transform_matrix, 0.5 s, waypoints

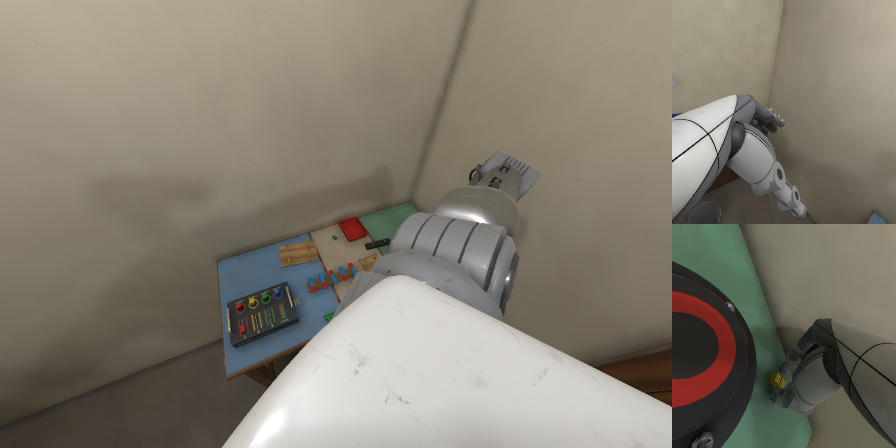R 14 -832 18, -38 3 -93, -9 -100 1, 13, tips 15 30 134, 16 71 135, 7 47 80, -11 44 71. L 279 416 757, 50 -55 -67, -80 -59 -11, 104, tips 9 10 133, 25 -112 135, 7 -113 135, -11 -113 131. Base. Head -58 47. Camera 93 -68 822, 36 -57 -74, -84 -54 0
right matrix: 0.922 -0.093 -0.375 0.014 -0.088 -0.996 0.030 -0.832 -0.376 0.006 -0.926 0.018; gripper: 0.013; thumb: 0.015 0.030 0.134; index: 0.016 0.071 0.135; middle: 0.007 0.047 0.080; ring: -0.011 0.044 0.071
left matrix: 0.338 -0.796 0.501 0.279 -0.588 -0.595 -0.548 0.416 0.735 -0.109 -0.670 0.757; gripper: 0.104; thumb: 0.009 0.010 0.133; index: 0.025 -0.112 0.135; middle: 0.007 -0.113 0.135; ring: -0.011 -0.113 0.131
base: 0.000 0.000 0.000
head: -1.004 0.828

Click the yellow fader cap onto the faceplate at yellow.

right matrix: 0.922 -0.092 -0.375 0.014 -0.088 -0.996 0.029 -0.831 -0.376 0.006 -0.927 0.019; gripper: 0.007; thumb: 0.015 0.034 0.134; index: 0.016 0.065 0.135
left matrix: 0.338 -0.796 0.501 0.279 -0.587 -0.595 -0.549 0.416 0.736 -0.108 -0.669 0.757
